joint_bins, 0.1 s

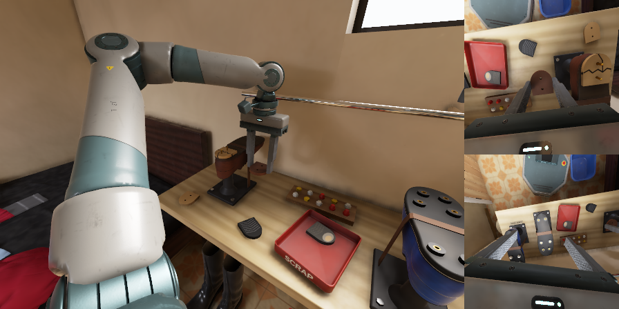R joints 153 -3 -128 59 -20 101 -134, 522 34 1170, 0 0 -100, 0 100 0, 128. L joints -17 125 24 109 123 -83 47, 481 443 916, -1 0 -100, -30 95 1, 57. Torso joints 453. Base. Head 54 26. Camera 108 77 1209, 53 73 -44, 81 -59 0

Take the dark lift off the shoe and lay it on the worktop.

128 128 128 128 128 128 128 255 117 130 129 131 123 139 133 93 128 128 128 128 128 128
